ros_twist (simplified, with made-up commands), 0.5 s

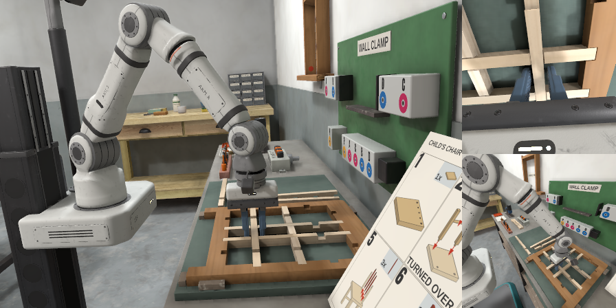R 520 -238 31, 0 1 -100, -100 -4 0, 24. Camera 548 -1002 383, -9 97 -21, 99 7 -8

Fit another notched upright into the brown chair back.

twist: {linear: {x: 0.011, y: 0.023, z: 0.081}, angular: {x: -0.01, y: 0.00, z: 0.15}}
gripper: {position: 0.027}
